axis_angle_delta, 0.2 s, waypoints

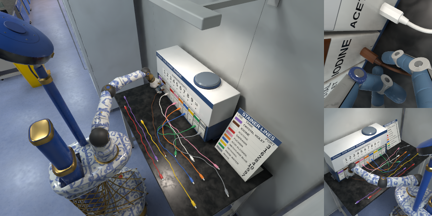R 650 368 896, 47 -2 -88, -88 6 -47, 24, tips 0 28 101, 14 7 146, -14 8 146. Base. Camera 114 -739 1892, 31 64 -70, 88 -47 -3

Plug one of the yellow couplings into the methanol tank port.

position: 0.0 0.0 0.0; gripper: 2.2; thumb: 0.0 0.1 0.2; index: -0.1 0.0 0.0; middle: 0.1 -0.1 0.0
base: 0.0 0.0 0.0
